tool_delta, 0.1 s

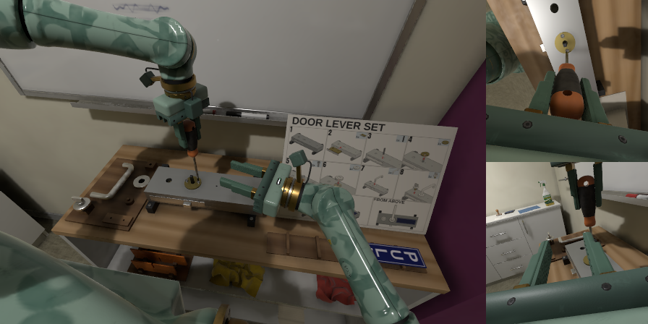R -23 360 338, -92 1 39, 39 -3 92, 44. L -126 338 436, 1 100 -1, 63 0 78, 33. Base. Camera 584, 1 69 72, 100 -1 0

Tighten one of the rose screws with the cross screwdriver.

R500500500500500500500 L501500507500500523467 B500500500
